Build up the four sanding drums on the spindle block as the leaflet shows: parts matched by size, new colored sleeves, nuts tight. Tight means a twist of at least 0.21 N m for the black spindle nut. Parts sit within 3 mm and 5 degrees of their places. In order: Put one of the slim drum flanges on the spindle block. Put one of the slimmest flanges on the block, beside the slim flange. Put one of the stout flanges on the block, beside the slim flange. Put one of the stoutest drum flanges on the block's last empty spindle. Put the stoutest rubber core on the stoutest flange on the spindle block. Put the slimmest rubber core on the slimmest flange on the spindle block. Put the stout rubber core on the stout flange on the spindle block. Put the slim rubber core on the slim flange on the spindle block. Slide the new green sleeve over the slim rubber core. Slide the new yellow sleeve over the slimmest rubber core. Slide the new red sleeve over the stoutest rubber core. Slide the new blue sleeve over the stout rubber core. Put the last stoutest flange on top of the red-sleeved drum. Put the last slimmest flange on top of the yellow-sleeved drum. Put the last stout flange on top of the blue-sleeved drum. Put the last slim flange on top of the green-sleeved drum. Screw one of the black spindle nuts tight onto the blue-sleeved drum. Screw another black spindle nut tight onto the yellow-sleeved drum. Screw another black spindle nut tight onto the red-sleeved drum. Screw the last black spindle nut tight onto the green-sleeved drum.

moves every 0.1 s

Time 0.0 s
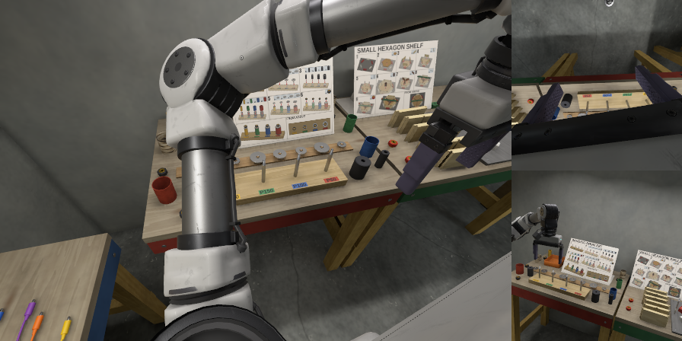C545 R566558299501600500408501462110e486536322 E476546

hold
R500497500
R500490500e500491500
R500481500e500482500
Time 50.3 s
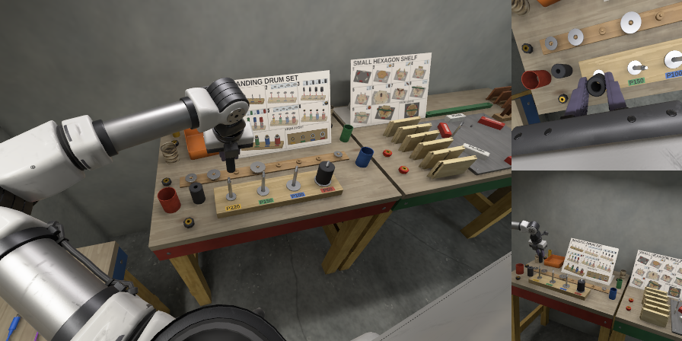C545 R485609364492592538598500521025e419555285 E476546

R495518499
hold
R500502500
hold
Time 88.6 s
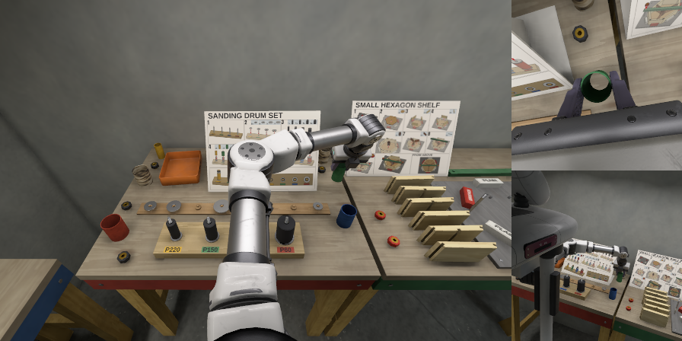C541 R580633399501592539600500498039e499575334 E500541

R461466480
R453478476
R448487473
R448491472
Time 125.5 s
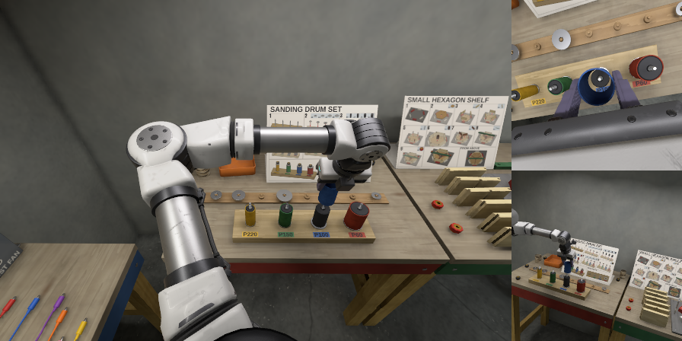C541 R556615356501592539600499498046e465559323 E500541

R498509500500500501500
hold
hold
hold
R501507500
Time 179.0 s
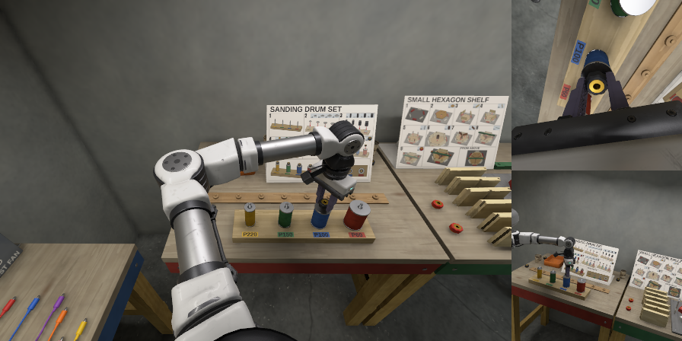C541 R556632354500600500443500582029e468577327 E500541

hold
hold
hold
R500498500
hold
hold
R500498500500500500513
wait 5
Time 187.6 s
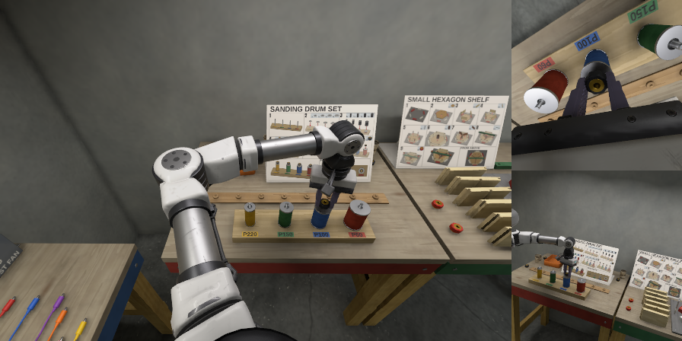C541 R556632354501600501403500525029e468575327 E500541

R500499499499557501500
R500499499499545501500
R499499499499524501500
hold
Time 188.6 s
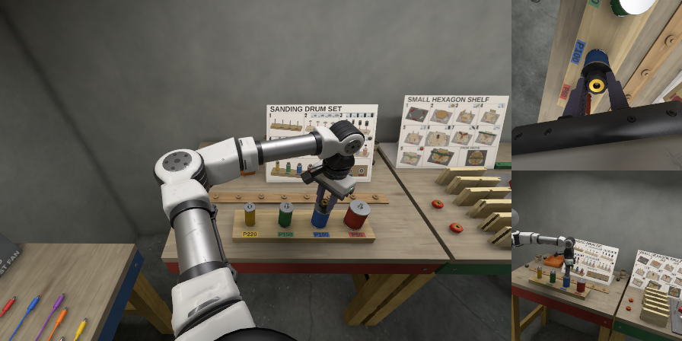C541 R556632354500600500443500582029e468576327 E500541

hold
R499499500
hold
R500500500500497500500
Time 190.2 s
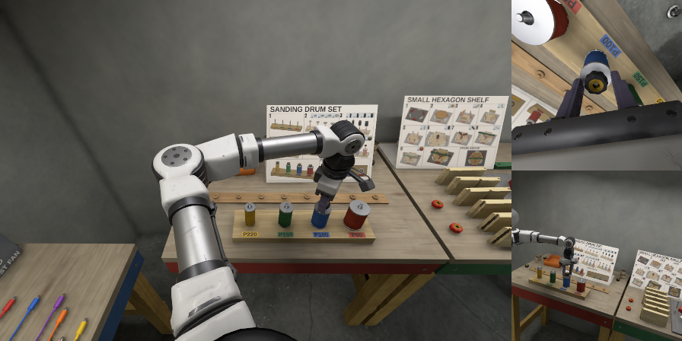C541 R556631354500600500453500412042e468573327 E500541

R500500500500443500500
R500500500500443500500
R500500500500443500500e501497500
R500500500500443500500
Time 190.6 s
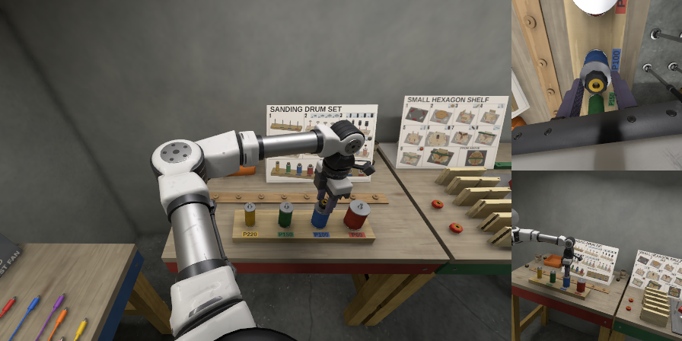C541 R556631354500600500529500404042e468571327 E500541

R500500500500443500500
R500500500500444501500
R500500500500444501500
R500500500500443500500
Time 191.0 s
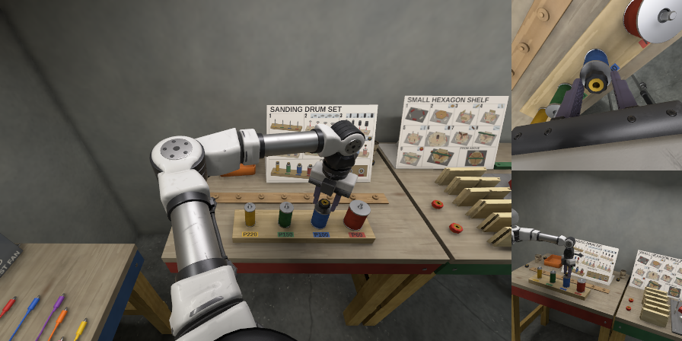C541 R556632354500600500588500453042e469568327 E500541

R500500500501443500500e500495499
R500500500501443500500
R500500500500443500500
R500499500500443500500
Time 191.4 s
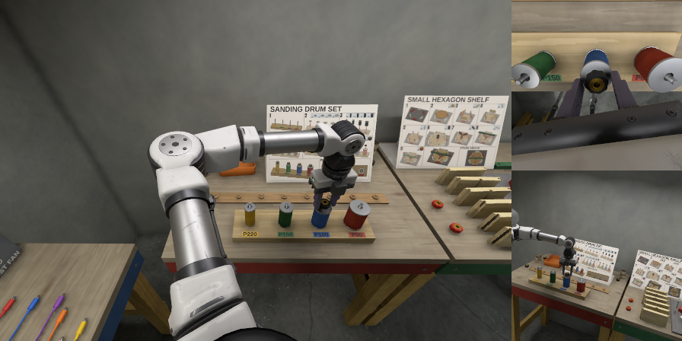C541 R556631354500600500596500529042e469566326 E500541

R500500500500443500500
R500500500500444501500e501493499
R500500500500444500500
R500500500500447500500
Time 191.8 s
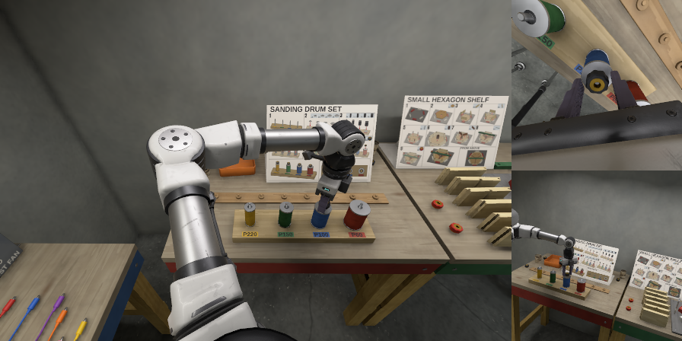C541 R556631354500600500547500588042e469562326 E500541

R500500500500465500500
R500500500500485500500
hold
hold
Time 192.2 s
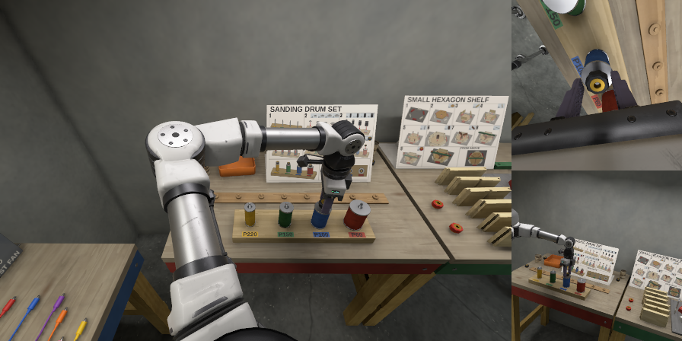C541 R556631354500600500517500598042e470560325 E500541

hold
R500500500500500500460
R500500500500500500460
R500500500500500500460
hold
R500500500500500500466
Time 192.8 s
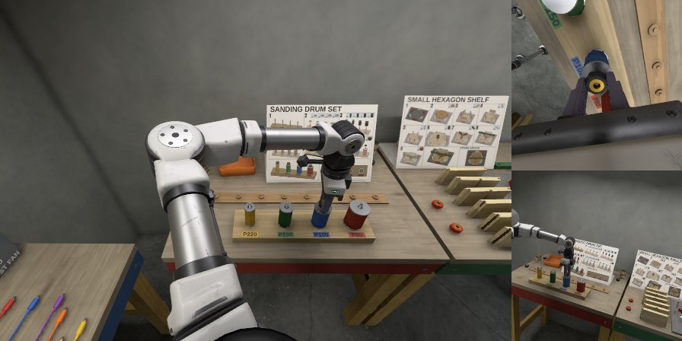C541 R556631354500600500517499598029e470561325 E500541

hold
R500500499499512500500
R500500499499533500500
R500500499499550500500
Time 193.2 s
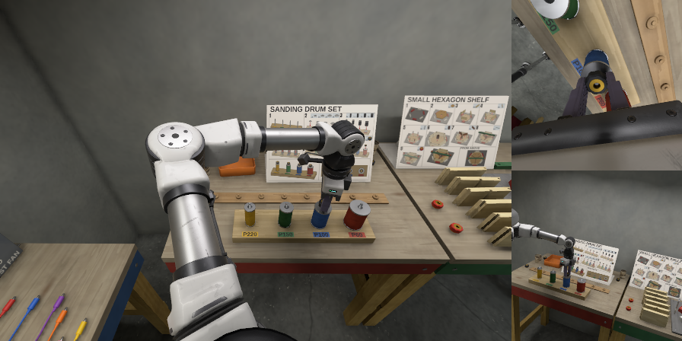C541 R556631354500600500535499593029e469561325 E500541

R500500499499556500500
R500500499499557500500
R500499499500557500500
R500499499500557500500
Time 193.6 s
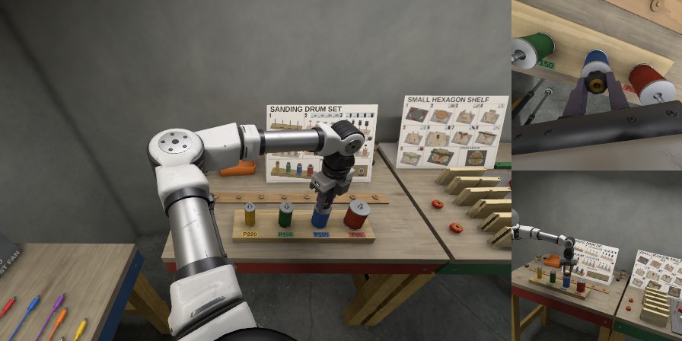C541 R556632354500600500591500542029e469565326 E500541

R500499499499557500500
R500499499499557500500
R500499499500557500500
R500499499500557500500
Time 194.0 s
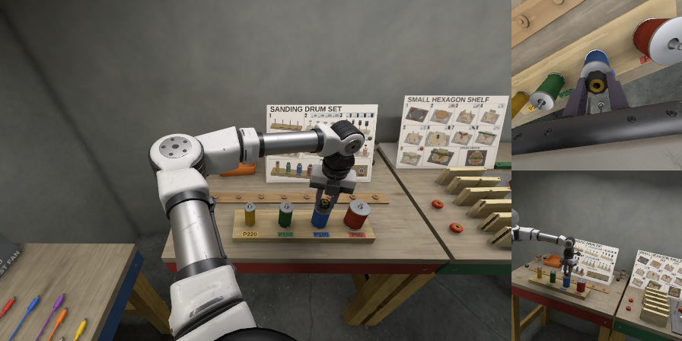C541 R556632354500600500594500465029e469568326 E500541

R500499499499557500500
R500499499500556500500
R500499499500556500500
R500499499499557500500
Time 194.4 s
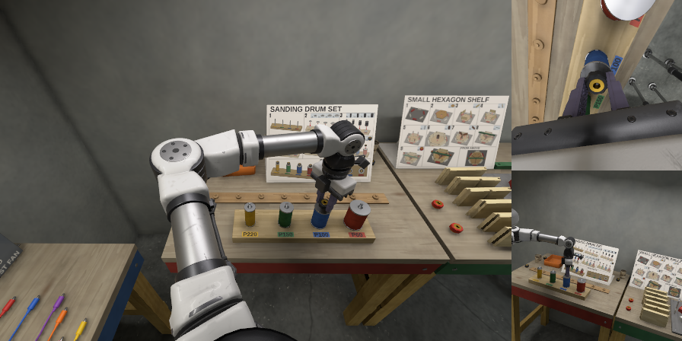C541 R556632354500600500542500409029e468570327 E500541

R500499499499557500500
R500499499500557500500
R500499499499557500500
R500499499499557500500
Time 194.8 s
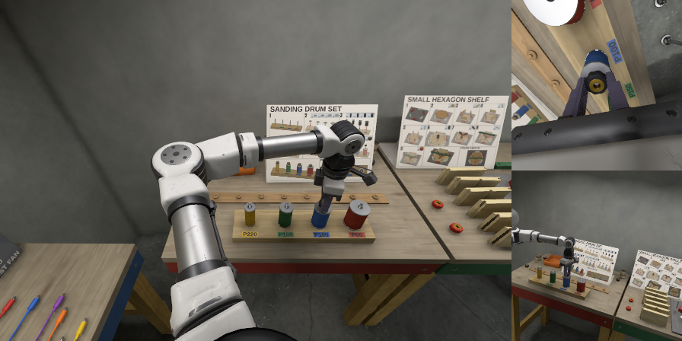C541 R556632354500600500465500406029e468572327 E500541

R500499499499557500500
R500499499499557500500
R500499499499557500500
R500499499499557500500
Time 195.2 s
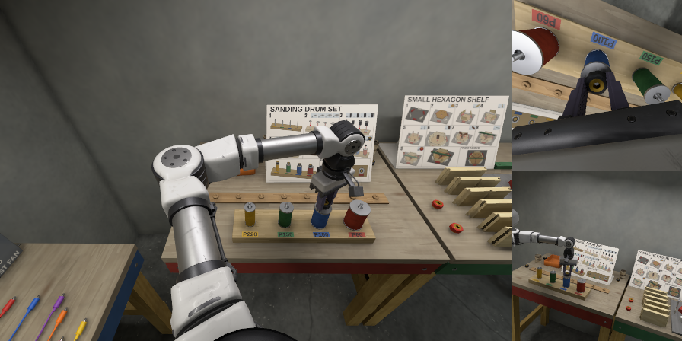C541 R556632354500600500409500458029e468574327 E500541

R500499500499557500500
R500499500499557500500
R500498500499557500500
R500498499500556500500
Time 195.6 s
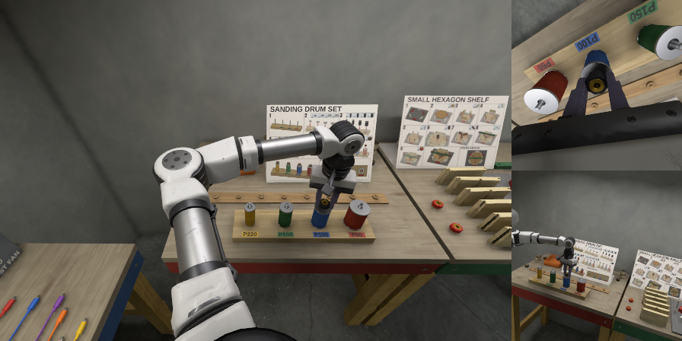C541 R556632354500600500406500535029e468576327 E500541

R500498499500556500500
R500498499500545500500
R500498500500525500500
hold
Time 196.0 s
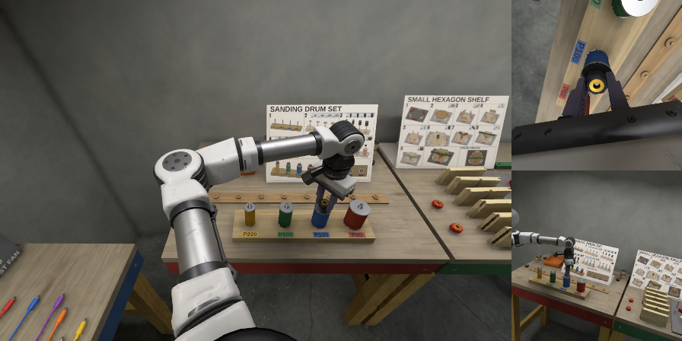C541 R556632354500600500442500582029e468576327 E500541

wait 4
R500497500
R500496500
hold
hold
R500496500500500500513
hold
hold
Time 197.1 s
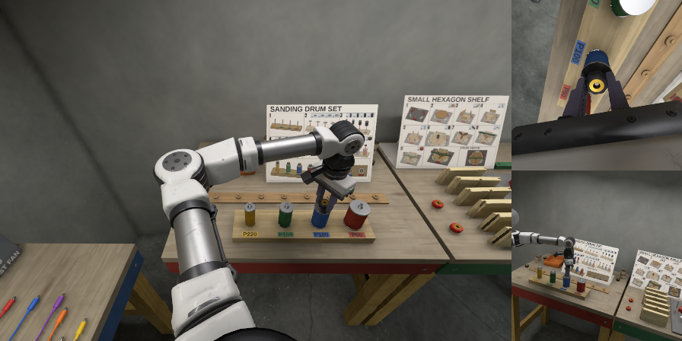C541 R556631354500600500443500582034e468576327 E500541

hold
hold
hold
R500501499499488500500e502504501
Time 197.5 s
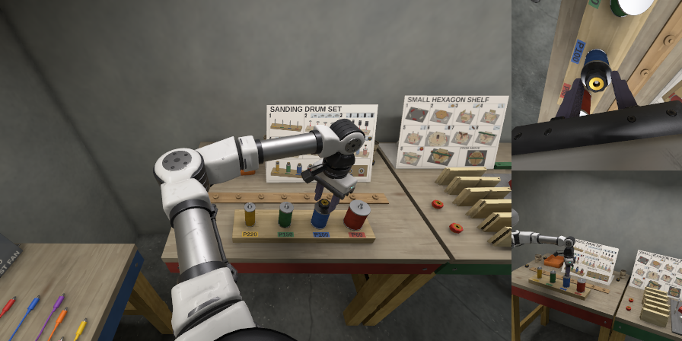C541 R556631354500600500443500582042e468576327 E500541

R500501499500467500500
R500500500500451500500
R499500500500444501500
R500500500500443500500
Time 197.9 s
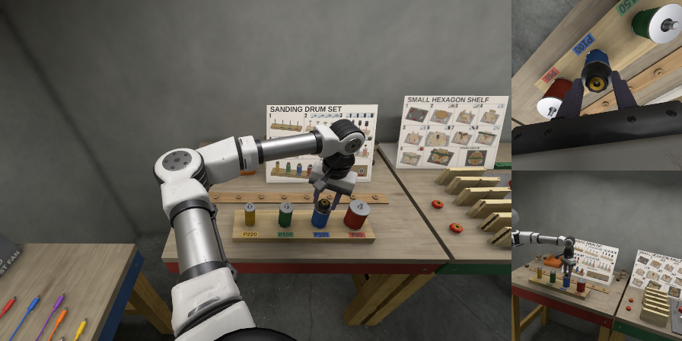C541 R556631354500600500408500538042e468576327 E500541

R500500500500443500500
R500500500500444500500e500500500
R500500500500443500500
R500500500500443500500
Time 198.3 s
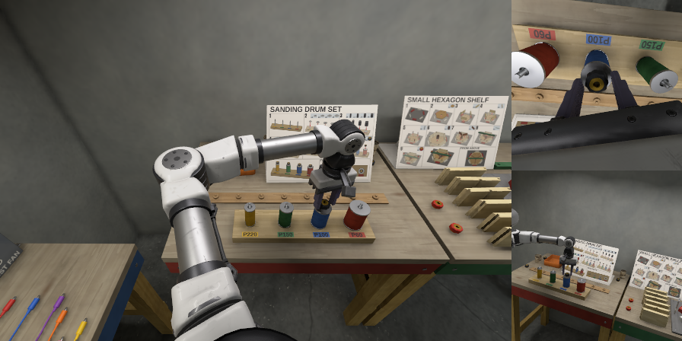C541 R556631354500600500408500462042e468575327 E500541

R500500500500443500500
R500500500500443500500
R500500500500443500500
R500500500500444500500
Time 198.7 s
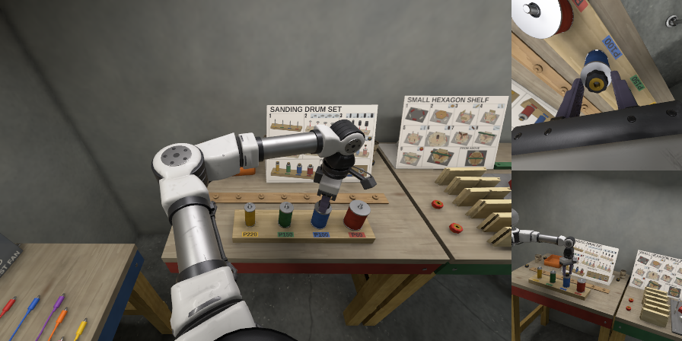C541 R556631354500600500462500407042e468573327 E500541

R500500500500444500500
R500500500500443501500e501497500
R500500500500443500500
R500500500500443500500
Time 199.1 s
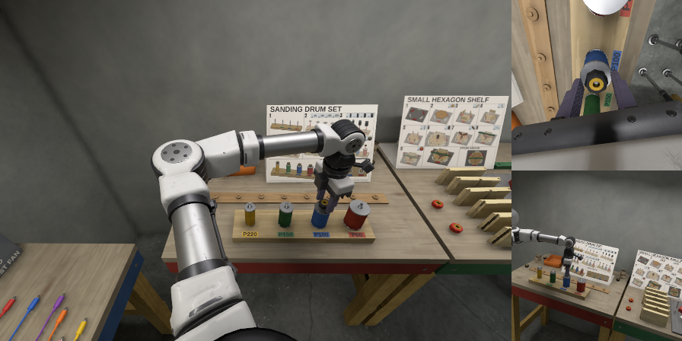C541 R556631354500600500529500404042e469571327 E500541

R500500500500443500500
R500499500500443500500
R500499500500443500500
R500500500500443501500
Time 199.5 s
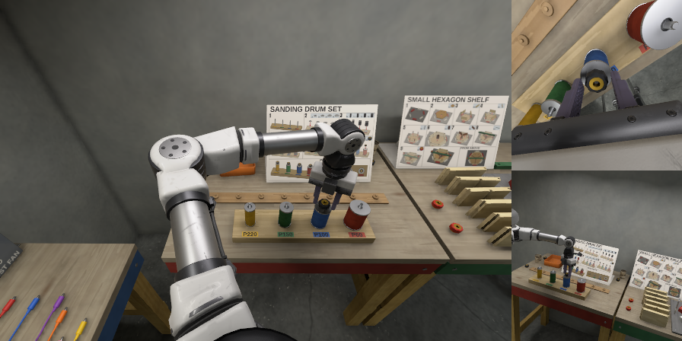C541 R556631354500600500588500453042e469567326 E500541

R500501500500444501500e502495500
R500500500500444500500
R500500500500443500500
R500500500500443500500
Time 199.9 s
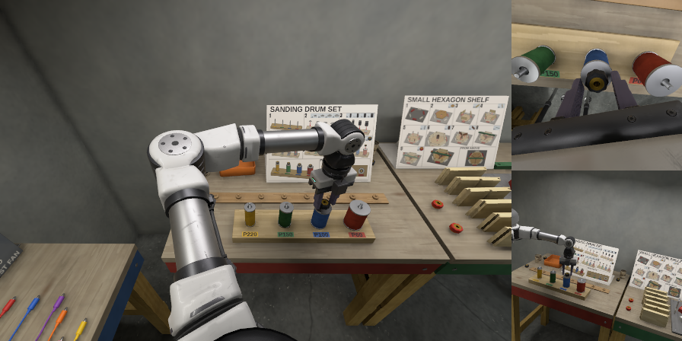C541 R556631354500600500596500529042e469565326 E500541

R500500500500443501500
R500500500500443501500
R500499500500443500500e502493499
R500500500500455500500
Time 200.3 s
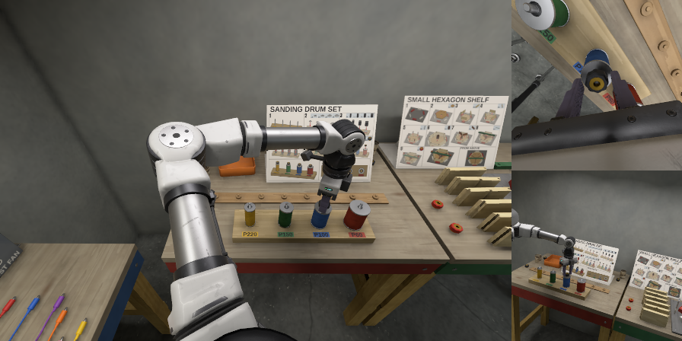C541 R556631354500600500538500593042e470561326 E500541

R500500500500476500500
hold
hold
hold
hold
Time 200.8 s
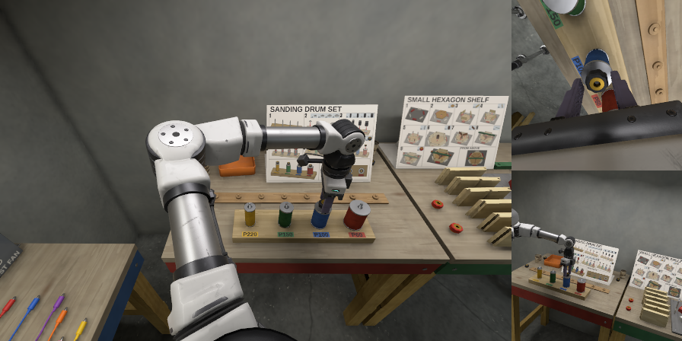C541 R556631354500600500517500598042e470560325 E500541

hold
R500502500
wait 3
R500500500500500500460
R500500500500500500460
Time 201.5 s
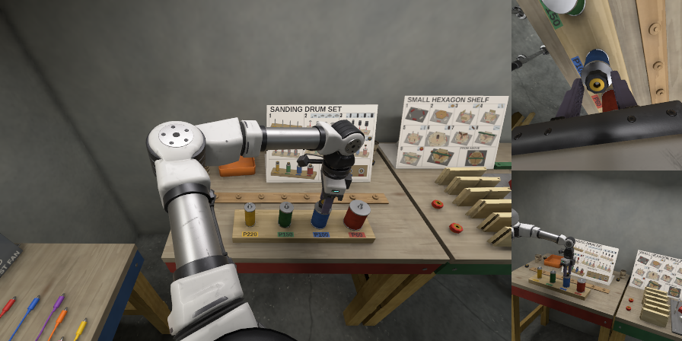C541 R556631354500600500518500598042e470560325 E500541

R500500500500500500460
R500500500500500500465
hold
hold
R500500499500503500500
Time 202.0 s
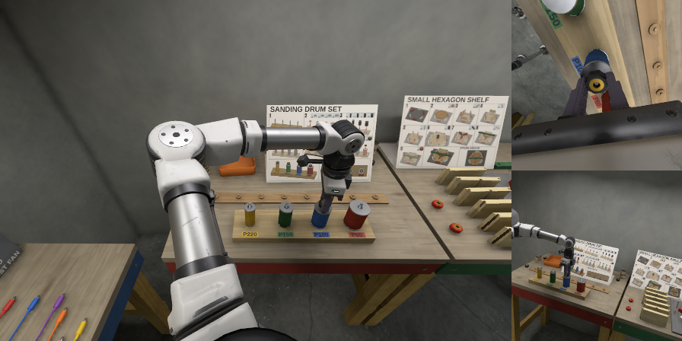C541 R556631354500600500518500598029e470560325 E500541

R500500499500521500500
R500500499500541500500
R500500499500554500500
R500500499500557500500
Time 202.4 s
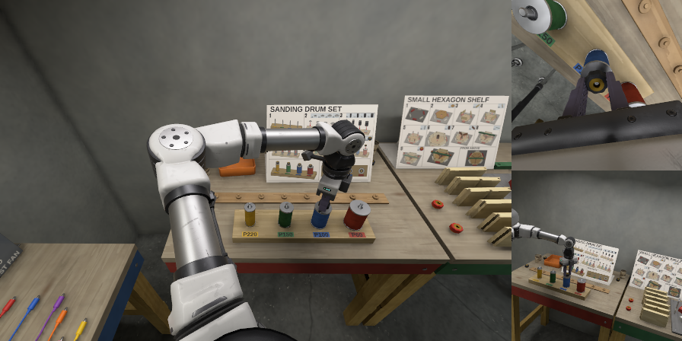C541 R556632354500600500551500586029e470562326 E500541

R500500500500557500500
R500499500500556499500
R500499500500556499500
R500499500500556499500
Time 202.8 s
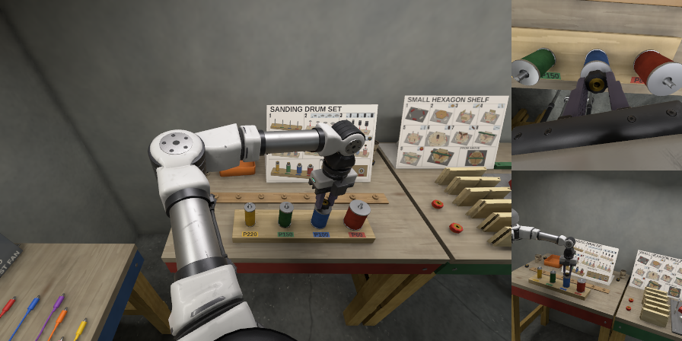C541 R556632354500600500599500516029e469565326 E500541

R500499500499556499500
R500499500499556499500
R500499500499556499500
R500499500500556499500
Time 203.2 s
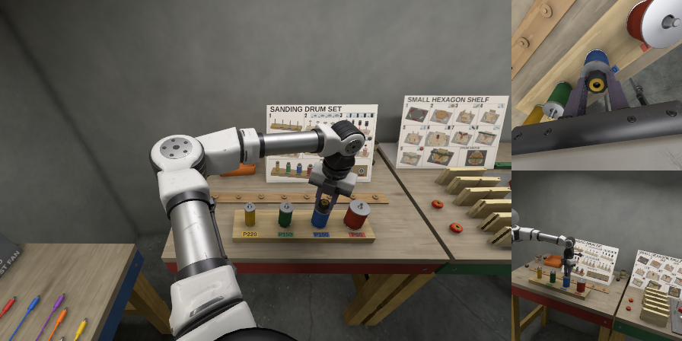C541 R555632354500600500587500450029e469568327 E500541

R500499500499556499500
R500499500499556500500
R500499500499556500500
R500499499499556499500
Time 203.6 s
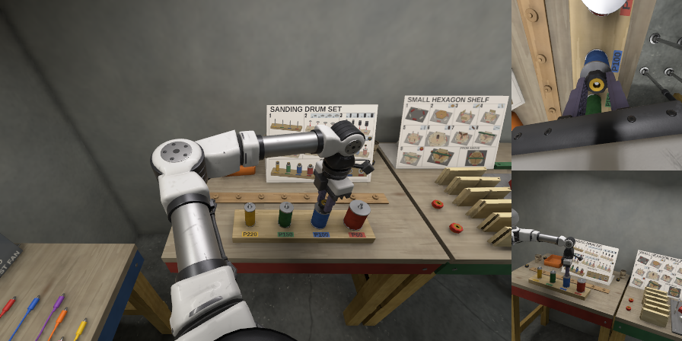C541 R556632354500600501518501402029e469571327 E500541

R500499499499556500500
R500499499499556500500
R500499499499556500500
R500499499499556500500
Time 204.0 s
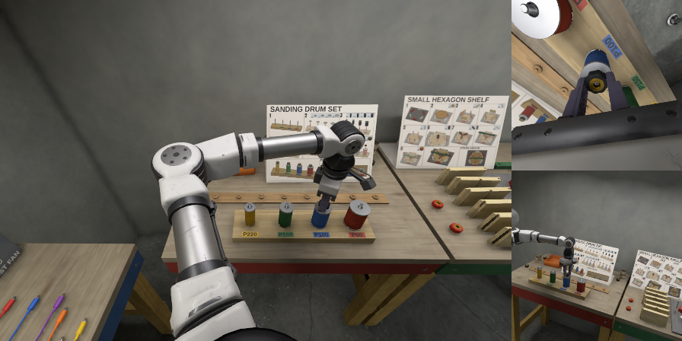C541 R556632354500600501444501417029e468573327 E500541

R500499499499556500500
R500499499499556500500
R500499499499556500500
R500499499499556500500
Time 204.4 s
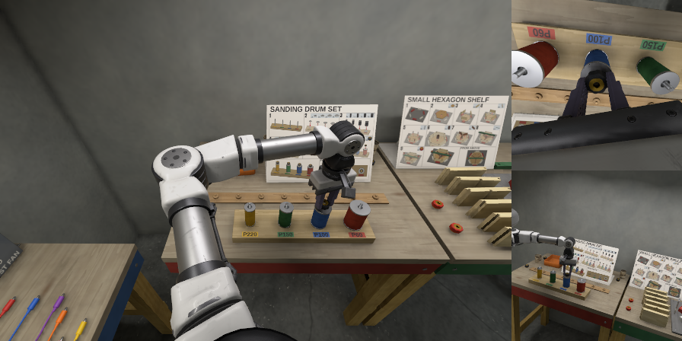C541 R556632354500600501402500479029e468574327 E500541

R500499499499556500500
R500499499499553500500
R500499499499535500500
R500499499500516500500
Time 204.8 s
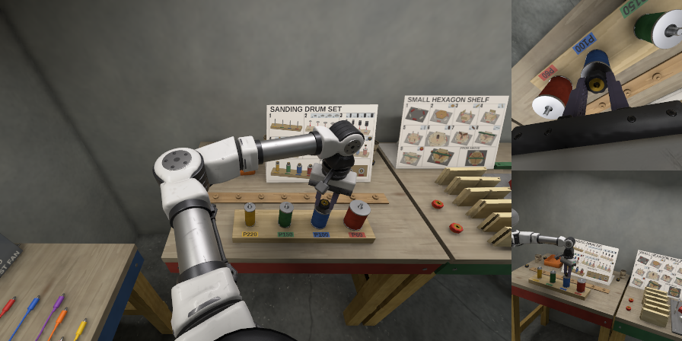C541 R556632354500600500410500543029e468576327 E500541

hold
hold
R500499499500502500518
hold
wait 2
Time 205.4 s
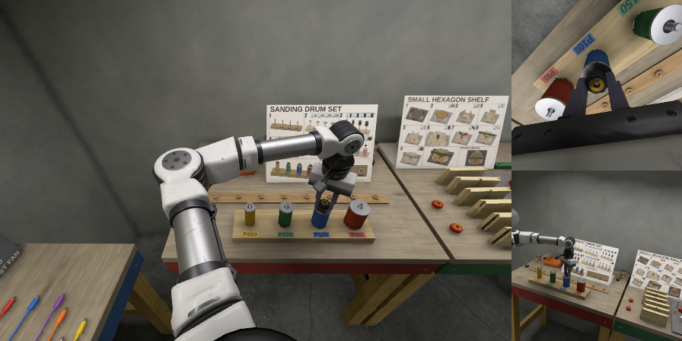C541 R556632354500600500411500546034e468576327 E500541

R500499500
hold
R499499501
R498492500500499501500
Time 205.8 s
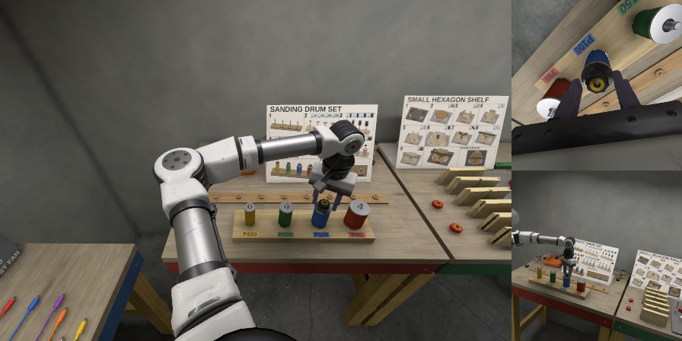C541 R556631354500600500412500547047e468576327 E500541

R496483501500496501500
R485478505500487500500e491491495
R473479509500477500500e480493490
R462489512500469500500
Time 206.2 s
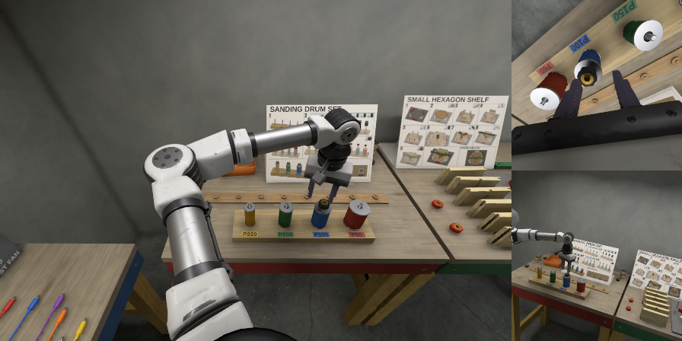C541 R550624356500600500405500532047e464572325 E500541

R459498513500465500500
R457505513500463500500
R457506513500463500500
R457506514500464500500
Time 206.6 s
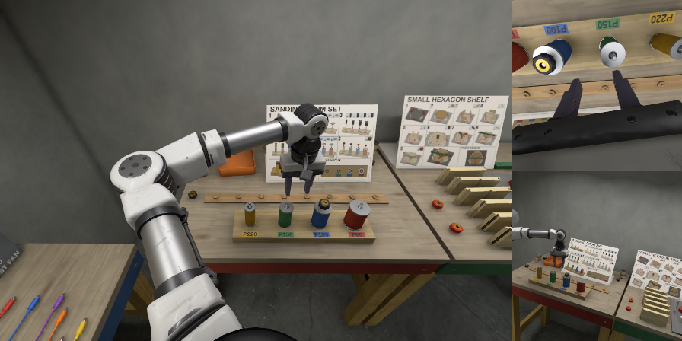C541 R535624361500600500401500489047e453572319 E500541

R457505514500464500500
R457505514500463501500
R456506513500463501500
R457506513500464500500
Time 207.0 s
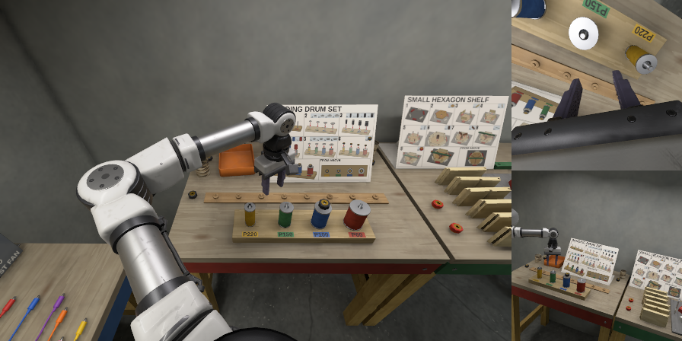C541 R518626367500600500419500442047e444572312 E500541

R457506514500464500500
R457505514500464500500
R457505514500463500500
R457505513500463500500e488504488
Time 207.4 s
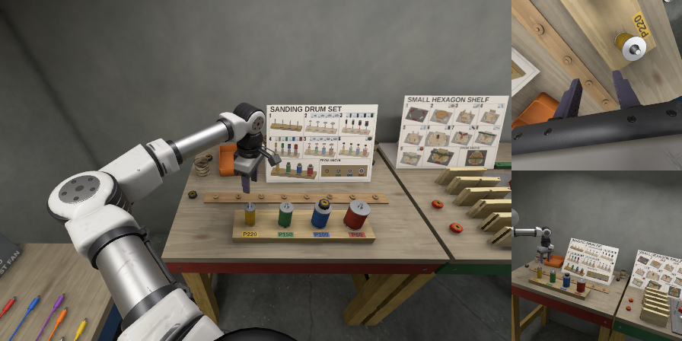C541 R501629373500600500457500410047e437572306 E500541

R457506514500464501500e489504488
R456506514500464501500e491504490
R456506514500464501500
R456505513500463500500
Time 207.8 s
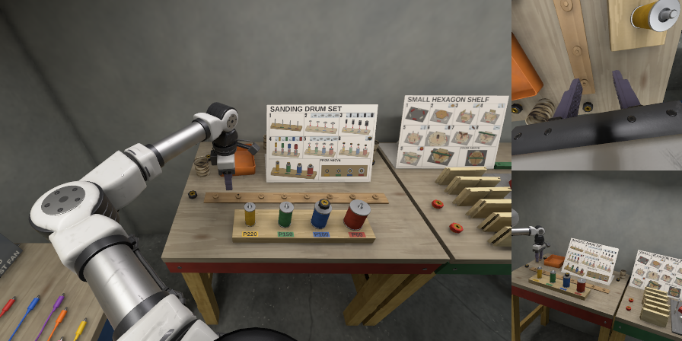C541 R481631379500600499513499401047e433574302 E500541

R457506514501464500500
R457506514501464500500
R457506514500464500500
R457507514500463500500
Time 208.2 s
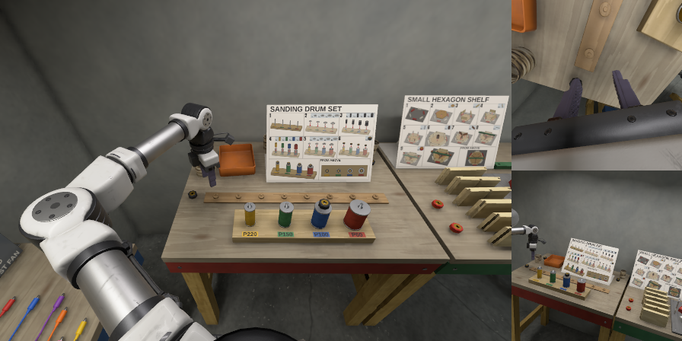C541 R466633384500600500555500416047e432574300 E500541

R458511514500464501500
R462522512500469501500
R470531510500475501500
R482532506501484500500
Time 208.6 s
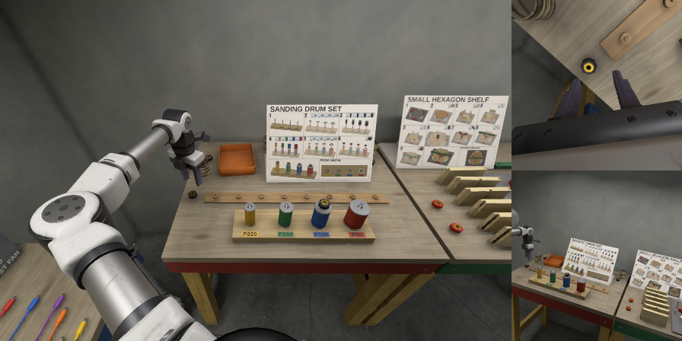C541 R449642390500600499589500454047e432578301 E500541

R492525503501493500500
R497514500
R500505500
hold
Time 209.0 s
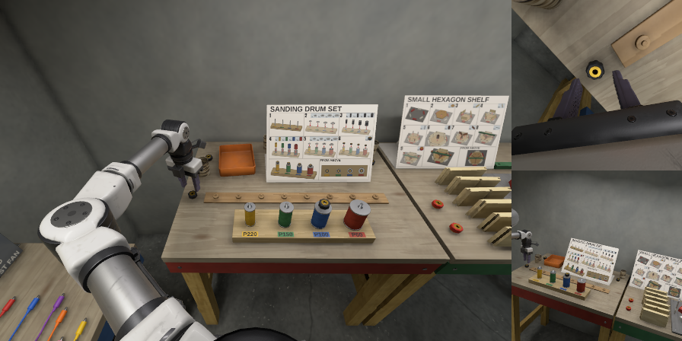C541 R447648391500600500591500459047e432582301 E500541

hold
hold
R499505500500498500500
R499512500500497500500
